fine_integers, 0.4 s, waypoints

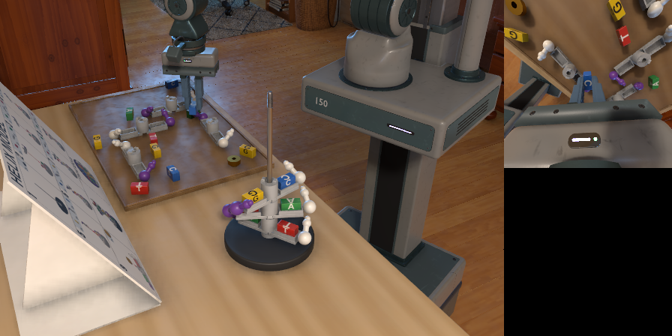R 394 -249 77, 0 -1 -100, 55 -84 0, 14. Camera 1116 574 598, -63 -57 -54, -67 75 -1
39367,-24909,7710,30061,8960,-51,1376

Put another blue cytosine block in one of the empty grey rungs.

36655,-24247,7228,26556,16660,-22,0
